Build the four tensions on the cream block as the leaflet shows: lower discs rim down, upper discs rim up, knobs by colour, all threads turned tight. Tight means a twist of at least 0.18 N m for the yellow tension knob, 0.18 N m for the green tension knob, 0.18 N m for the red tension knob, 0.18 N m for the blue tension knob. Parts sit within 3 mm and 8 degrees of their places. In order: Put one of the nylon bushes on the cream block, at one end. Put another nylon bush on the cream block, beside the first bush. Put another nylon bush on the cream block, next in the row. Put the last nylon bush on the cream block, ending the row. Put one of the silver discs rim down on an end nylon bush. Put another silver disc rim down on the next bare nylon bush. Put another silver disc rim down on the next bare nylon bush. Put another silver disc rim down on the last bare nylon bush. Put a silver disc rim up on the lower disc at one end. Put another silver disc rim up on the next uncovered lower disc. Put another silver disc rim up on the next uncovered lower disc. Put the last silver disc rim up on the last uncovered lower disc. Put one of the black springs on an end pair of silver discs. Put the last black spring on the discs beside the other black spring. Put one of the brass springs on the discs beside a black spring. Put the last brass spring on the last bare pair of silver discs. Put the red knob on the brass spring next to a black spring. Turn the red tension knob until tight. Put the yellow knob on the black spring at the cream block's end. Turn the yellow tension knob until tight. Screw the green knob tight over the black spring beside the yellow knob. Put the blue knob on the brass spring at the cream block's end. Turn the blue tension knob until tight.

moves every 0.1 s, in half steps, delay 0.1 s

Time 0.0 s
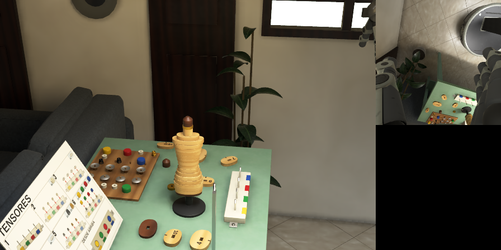C527 R665652700500600500516500401152t500408676i530590678m500590678r470590678e644548610

hold
R500496500
R500484500e500484500
R500468500e500466500
R500456500e500456500
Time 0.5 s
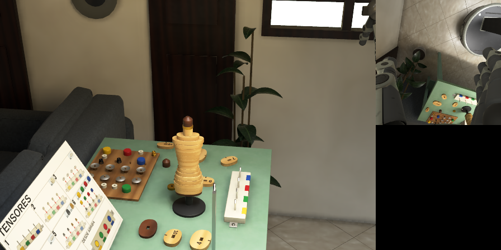C527 R664650700500600500516500401152t500408676i530590678m500590678r470590678e644547610

R499448498e501454497
R500446500e500456496
R500456500e499460498
R500462500e500462500
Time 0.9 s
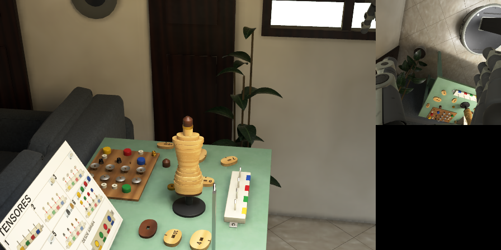C527 R665638700500600500516500401152t500408676i530590678m500590678r470590678e644537609

R500464500e500462500
R502462499e500462500
R501464497e500462500
R500464500e500462500
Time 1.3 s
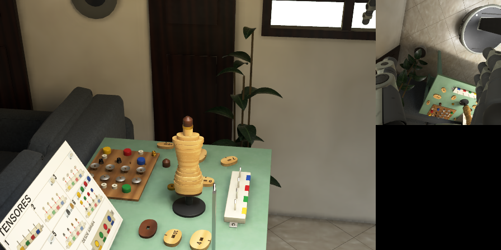C527 R665630700500600500516500401152t500408676i530590678m500590678r470590678e644529609

R500468500e499462503
R500478500e500468504
hold
hold
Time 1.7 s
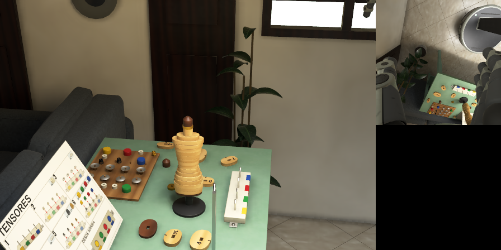C527 R665624700500600500516500401152t500408676i530590678m500590678r470590678e644521610

hold
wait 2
R500498500i500501500r500501500
Ri500508497r500508497
Ri500517491r500517491
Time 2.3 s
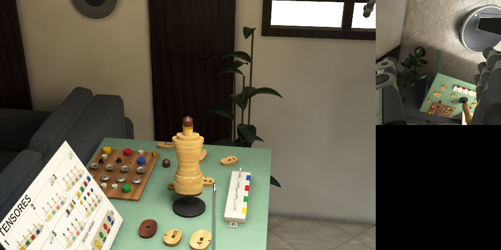C527 R665625700500600500516500401152t500408676i530591678m500590678r470591678e644520610

Ri500528483r500528483
Ri500524484r500524484
Ri500518487r500518487
Ri500510492r500510492
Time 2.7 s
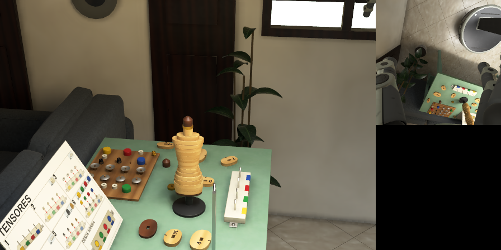C527 R665624700500600500516500401152t500407676i530617663m500590678r470617663e644520610

hold
hold
hold
R497500499 B500500499
B500500498
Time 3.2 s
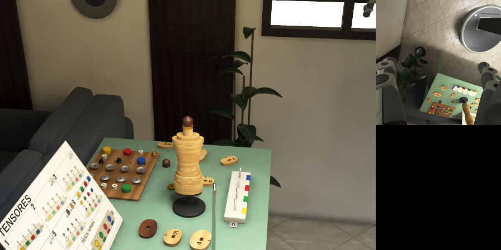C527 R665624700500600500516500401152t500407676i530625657m500590678r470625657e644520610

B501500497
R498498501500498500500 B501500496
R496498500 B501500494
R493500499 B501500493
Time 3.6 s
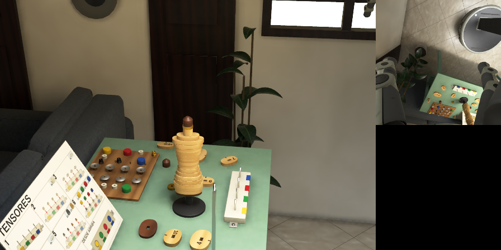C527 R665624700500600500516500401152t500407676i530625657m500590678r470625657e644520610

R493500499500498500500 B501500492
R488500498 B501500491
R487500499500496500500 B502500490
R485500500500496500500 B502500489
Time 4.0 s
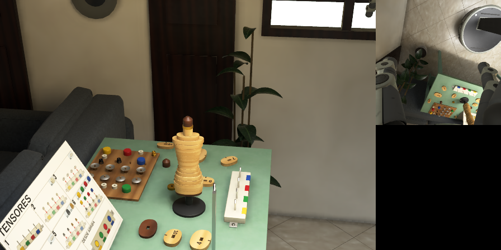C527 R666625700500600500515500401152t500407676i530625657m500590678r470625657e645520610

R482498499500496500500 B502500488
R481498498500496500500 B502500487
R481500498500496500500 B502500486
R479500499500494500500 B503500485
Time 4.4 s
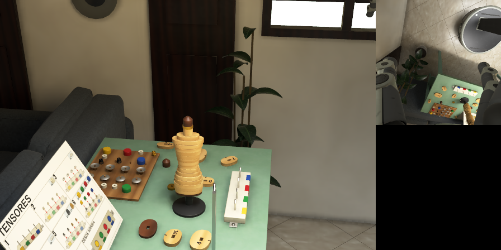C527 R667624700500600500515500401152t500407676i530625657m500590678r470625657e645520611

R477500498500494500500 B503500484
R474500498500494500500 B503500484
R474500498500494500500 B503500483
R471500497500494500500 B503500482
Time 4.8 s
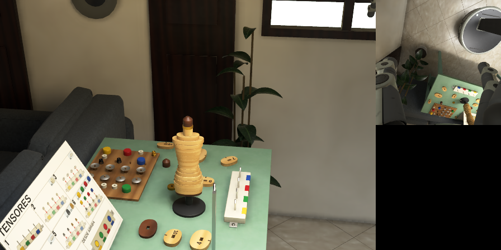C527 R668624700500600500514500401152t500407676i530625657m500590678r470625657e644520611

R469500499500494500500 B503500481
R468500498500492500500 B503500480
R468500498500492500500 B504500479
R467500497500492500500 B504500479
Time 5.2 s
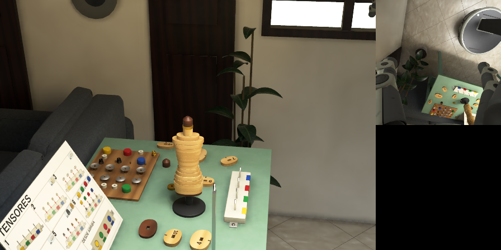C527 R669625700500600500514500401152t500407676i530625657m500590678r470625657e644519612

R465500497500492500500 B504500478
R462498497500492500500 B504500478
R462498497500492500500 B504500478
R460500497500490500500 B503500477
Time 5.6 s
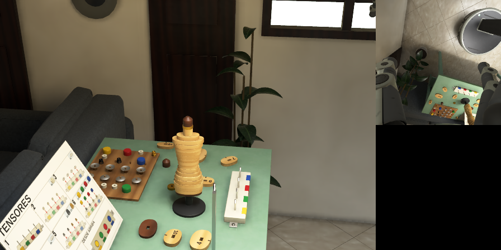C527 R669624700501600500513500401152t500407676i530625657m500590678r470625657e644518612

R460500497498490501500 B504500476
R463500498498492501500e497494492 B504500476
R460500499500492500500 B504500476
R458500496500490500500 B504500476
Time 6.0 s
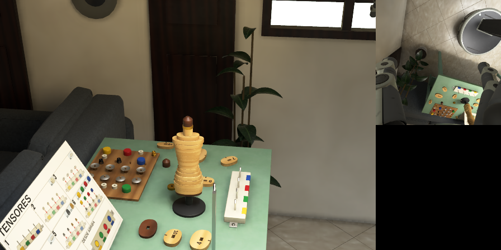C527 R670624700500600500513500401152t500407676i530625657m500590678r470625657e644517613

R458500497500490500500 B504500476
R456500499500490500500 B504500475
R456500497500490500500 B505500475
R458498497501490501500 B505500475
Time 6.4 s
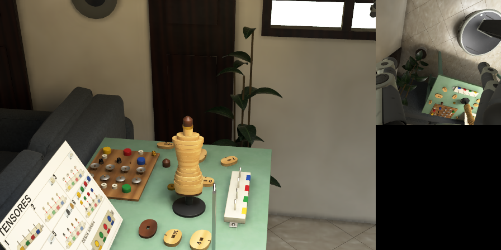C527 R670625700500600500513500401152t500407676i530625657m500590678r470625657e644516613

R456498496500490500500 B504500476
R456500497500490500500 B504500476
R459500498500490500500 B504500476
R457500497500490500500 B504500476
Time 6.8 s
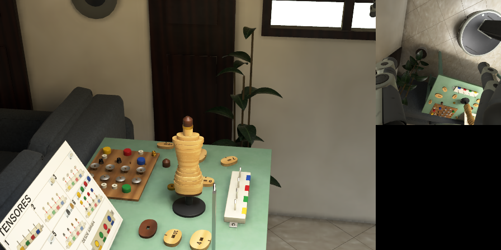C527 R670624700500600501513500401152t500407676i530625657m500590678r470625657e644515613

R457500498500492500500 B504500476
R458500497500492500500 B504500476
R458500498499490502500 B504500477
R457498498499490502500 B504500478
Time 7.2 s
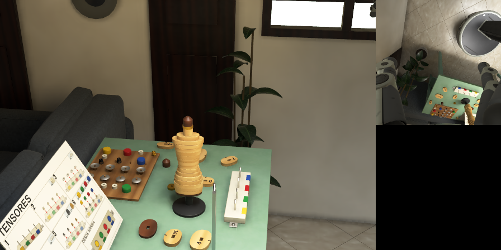C527 R670625700500600500513500401152t500407676i530625657m500590678r470625657e644514614

R458498497500490500500 B504500478
R459500496500490500500 B504500478
R461502498500492500500 B503500479
R462500499500492500500e495496492 B503500480
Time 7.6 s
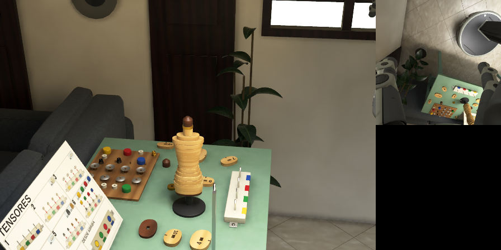C527 R669624700500600500514500401152t500407676i530625657m500590678r470625657e643513614

R463498498500492500500 B503500481
R466498498500492500500 B504500481
R464500498500492500500 B503500482
R466502499500492500500 B503500483
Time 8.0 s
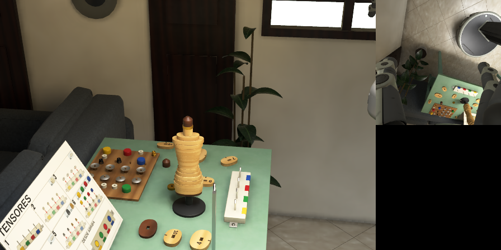C527 R668624700500600500514500401152t500407676i530625657m500590678r470625657e644512614

R467500498500492500500 B503500484
R470500497500494500500 B503500484
R470500498499494502500 B502500485
R472500497499494502500 B502500486
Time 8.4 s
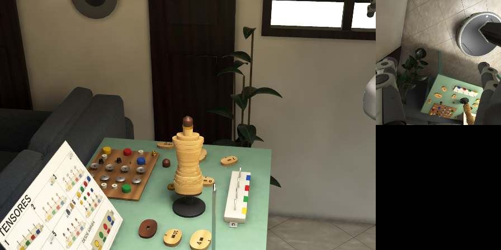C527 R667625700500600500515500401152t500407676i530625657m500590678r470625657e644512614

R474498498500494500500 B502500487
R474498499500494500500 B502500488
R476500500500494500500 B502500490
R478500499500496500500 B502500491
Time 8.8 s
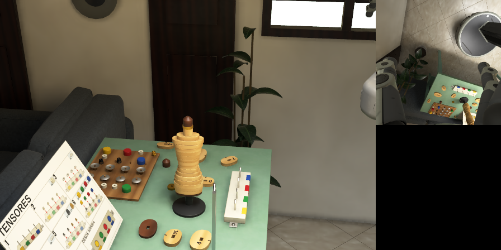C527 R666624700500600500515500401152t500407676i530625657m500590678r470625657e644511614

R481500498500496500500 B502500492
R484500497500496500500 B501500492
R485500500500496500500 B501500494
R487500501 B501500495
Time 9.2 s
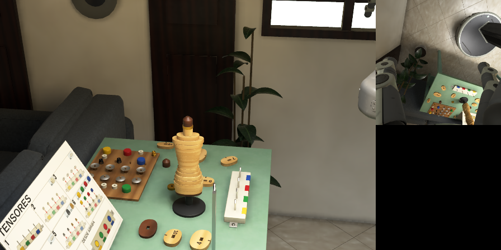C527 R665624700500600500516500401152t500407676i530625657m500590678r470625657e643511614

R487500501500498500500 B501500496
R489500500500498500500 B500500497
R492500499500498500500
R501500498
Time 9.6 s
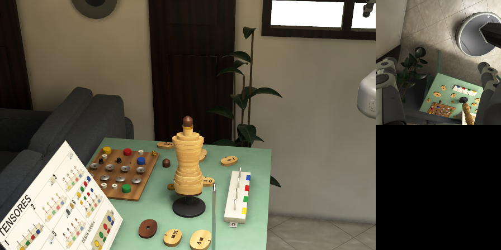C527 R664624700500600500517500401152t500407676i530625657m500590678r470625657e643510615

R506500500 B501500500
R504500500 B502500500
R503500497 B503500500
R507500494 B504500500
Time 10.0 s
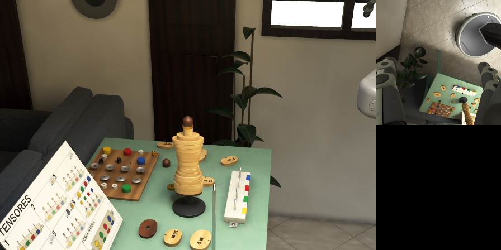C527 R665625700500600500517500401152t500407676i530625657m500590678r470625657e643510615

R509498493 B505500500
R507500492 B506500499
R510500491 B507500499
R513500490 B507500499
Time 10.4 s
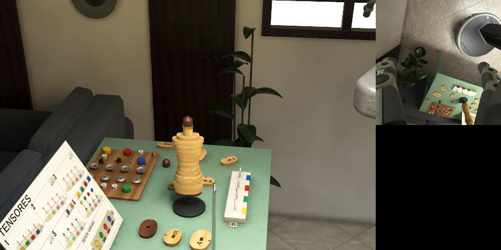C527 R665625700500600500517500401152t500407676i530625657m500590678r470625657e642510615

R514498491 B508500499
R515498489 B509500499
R513500488 B511500499
R514502486 B511500499
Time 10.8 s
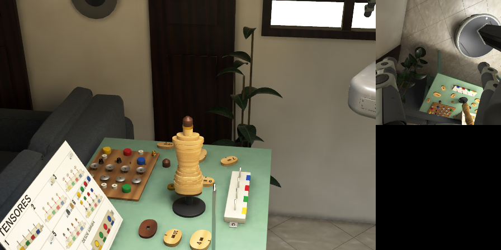C527 R665624700500600500517500401152t500407676i530625657m500590678r470625657e640509616

R517500485 B512500499
R521500485 B513500499
R521500485 B513500498
R519500484 B513500498
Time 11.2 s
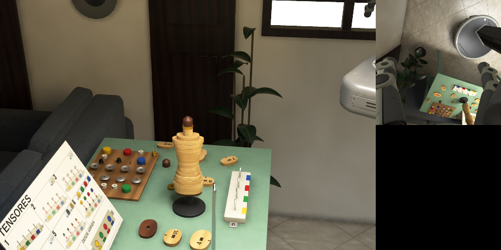C527 R665625700500600500516500401152t500407676i530625657m500590678r470625657e637508618

R521498480 B514500499
R523498481 B515500499
R522500483 B516500498
R523502481e515494489 B516500498
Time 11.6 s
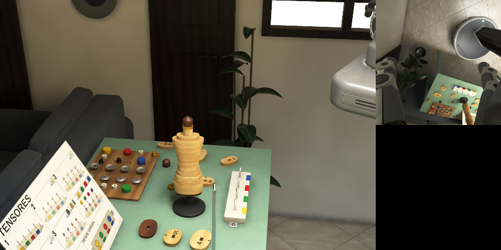C527 R666624700500600500516500401152t500407676i530625657m500590678r470625657e634507619

R523500479500498500500 B516500499
R525498480 B516500499
R525500480 B517500498
R524500482 B517500498
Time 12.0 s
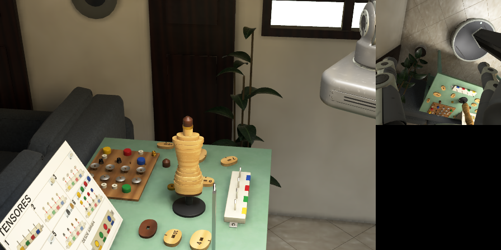C527 R666624699500600500516500401152t500407676i530625657m500590678r470625657e631506621

R524500481 B517500498
R524500477 B517500499
R524500477 B517500499
R523500479 B517500498
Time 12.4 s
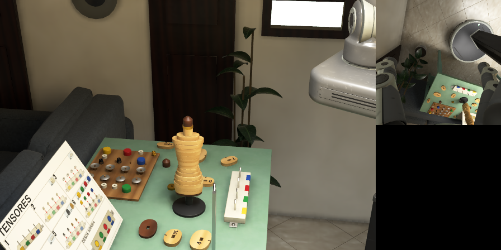C527 R666624699500600500516501401152t500407676i530625657m500590678r470625657e627505624

R524500481 B516500498
R524500481500498500500 B516500499
R525500479 B516500499
R522498481 B516500498
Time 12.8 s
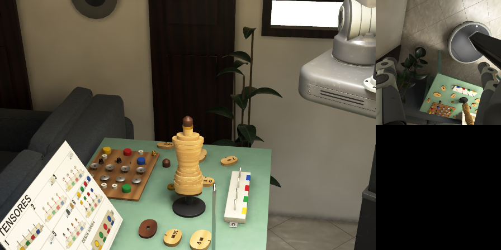C527 R666625699500600501516501401152t500407676i530625657m500590678r470625657e622504627

R522498482 B515500498
R521500482 B515500499
R521500482 B514500499
R519500484 B514500499
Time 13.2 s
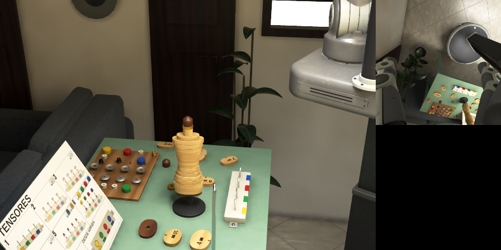C527 R666624699500600501516501401152t500407676i530625657m500590678r470625657e618504629

R519500484 B513500499
R518500485 B512500499
R518500485 B512500499
R516500487500498500500 B511500499
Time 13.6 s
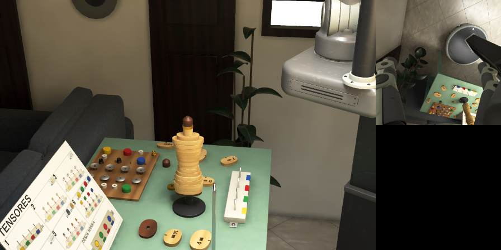C527 R666624699500600501515501401152t500407676i530625657m500590678r470625657e615503632

R513500488 B510500499
R513500488 B509500499
R512500490 B509500499
R512500491 B508500499
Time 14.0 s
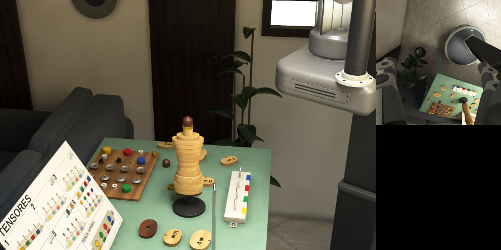C527 R666625699500600501516501401152t500407676i530625657m500590678r470625657e613503634

R509500493 B506500500
R506500494 B505500500
R506498494 B505500500
R504498495 B504500500
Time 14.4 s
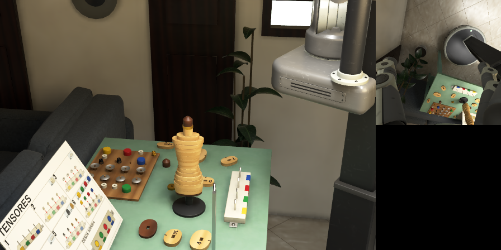C527 R666625699500600501516501401152t500407676i530625657m500590678r470625657e611503636

R501500498
R503500499 B501500500
hold
hold
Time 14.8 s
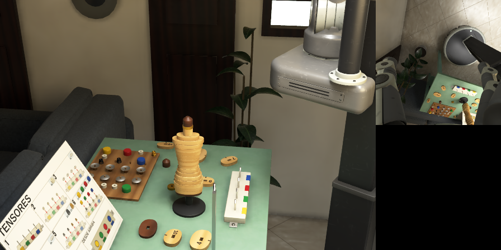C527 R666624699500600501516501401152t500407676i530625657m500590678r470625657e610503636

R496500499t500501500m500499500
R485502495500494500500t500509500m500491500
R469504491498488499500t500512500m500488500
R446508485498482499500t500511500m500489500
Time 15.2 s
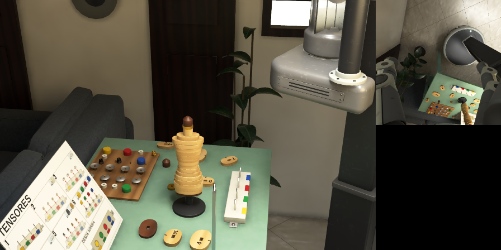C527 R664625699500600500519500402149t500412677i530625657m500585679r470625657e610503635

R429512479500476500500t500509499m500490499
R414514473500470500500t500508499m500489499
R406516471500468500500t500507499m500489499
R404516472500466500500t500507500m500488500
